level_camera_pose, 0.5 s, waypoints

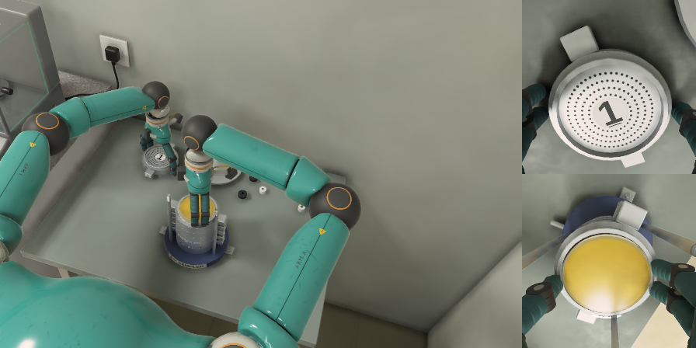R -48 844 642, -1 100 0, 18 0 -98, 79, tips 0 -51 146, 12 45 147, -12 45 147. L -181 981 914, 0 100 0, 69 0 -72, 115, tips 0 67 145, 12 -66 147, -12 -65 147. Base. Camera 999, 9 74 67, 99 -12 0
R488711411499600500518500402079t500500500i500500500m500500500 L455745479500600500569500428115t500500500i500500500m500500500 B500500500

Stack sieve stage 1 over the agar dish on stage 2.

R488711411499600500518500402086t500496500i500504500m500504500 L455745479500600500569500428084t500491502i500511501m500510501
